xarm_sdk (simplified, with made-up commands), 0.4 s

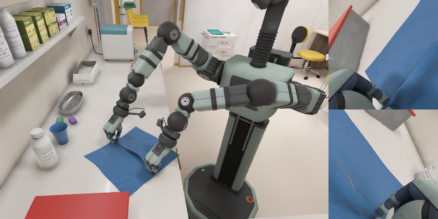R 584 -334 18, -1 0 -100, 100 -1 -1, 0, tips 13 33 103, 14 45 104, 6 38 53, -8 36 47. L 585 -116 18, -1 -1 -100, -100 10 1, 0, tips 14 -33 103, 15 -45 104, 6 -38 53, -8 -36 47. Camera 942 208 610, -65 -52 -56, -64 76 4
right.set_servo_cartesian([584.3, -333.6, 17.9, -179.5, 0.2, 89.4])
right.set_gripper_position(0)
right.move_thumb(12.6, 33.4, 102.8)
right.move_index(13.9, 45.5, 103.8)
right.move_middle(5.7, 37.6, 53.2)
right.move_ring(-8.4, 36.0, 47.1)
left.set_servo_cartesian([584.6, -115.6, 18.3, 179.2, -0.7, -95.6])
left.set_gripper_position(0)
left.move_thumb(13.6, -33.4, 103.1)
left.move_index(14.5, -44.8, 103.8)
left.move_middle(5.5, -37.9, 52.9)
left.move_ring(-8.3, -36.0, 47.2)

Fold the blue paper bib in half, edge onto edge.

right.set_servo_cartesian([584.1, -333.7, 40.2, -179.6, 0.2, 89.4])
right.move_thumb(16.0, 55.3, 91.6)
right.move_index(17.9, 23.4, 91.8)
right.move_middle(5.7, 37.1, 53.4)
right.move_ring(-8.4, 35.3, 47.6)
left.set_servo_cartesian([584.5, -114.9, 40.1, 179.3, -0.7, -95.6])
left.move_thumb(15.6, -57.4, 91.1)
left.move_index(18.7, -22.8, 91.8)
left.move_middle(5.5, -37.4, 53.3)
left.move_ring(-8.3, -35.8, 47.4)
